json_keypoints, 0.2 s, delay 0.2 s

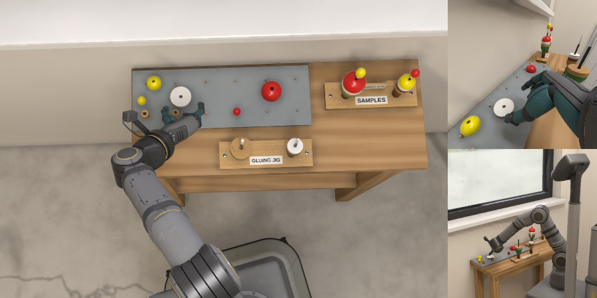R 531 5 57, 67 -10 -73, -14 -99 1, 41, tips 13 3 105, 12 75 106, 5 37 62. Camera 187 6 1318, 18 -5 -98, -27 -96 -1
{"arm": {"points": [450.6, 17.3, 144.6, 535.7, 34.9, 56.5, 527.0, -25.0, 56.9], "thumb": [12.9, 2.9, 104.8], "index": [12.5, 75.4, 105.8], "middle": [5.3, 36.7, 62.4]}}

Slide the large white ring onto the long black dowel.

{"arm": {"points": [471.7, 12.0, 128.5, 556.5, 34.0, 41.2, 550.7, -26.4, 41.3], "thumb": [12.9, 3.0, 104.8], "index": [12.5, 75.5, 105.8], "middle": [5.3, 36.8, 62.5]}}
